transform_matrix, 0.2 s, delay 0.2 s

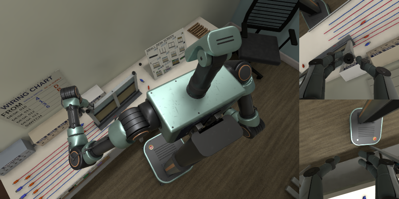R 130 -256 84, -5 4 -100, 2 100 4, 45, tips 0 -31 145, 12 30 146, -12 30 146. L 412 435 293, -1 -3 -100, 32 95 -3, 31, tips 0 25 146, 12 -23 147, -12 -24 147. Base. Camera -123 280 1271, 38 -21 -90, -48 -88 0
right matrix: -0.999 0.019 -0.051 0.130 0.017 0.999 0.041 -0.256 0.052 0.040 -0.998 0.084; gripper: 0.045; thumb: 0.000 -0.031 0.145; index: 0.012 0.030 0.146; middle: -0.012 0.030 0.146
left matrix: -0.947 0.322 -0.007 0.412 0.323 0.946 -0.026 0.435 -0.002 -0.027 -1.000 0.293; gripper: 0.031; thumb: 0.000 0.025 0.146; index: 0.012 -0.023 0.147; middle: -0.012 -0.024 0.147
base: 0.000 0.000 0.000

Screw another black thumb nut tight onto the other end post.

right thumb: 0.000 -0.032 0.145; index: 0.012 0.031 0.146; middle: -0.012 0.031 0.146
left matrix: -0.841 -0.541 0.016 0.410 -0.541 0.840 -0.022 0.435 -0.002 -0.028 -1.000 0.293; middle: -0.012 -0.023 0.147
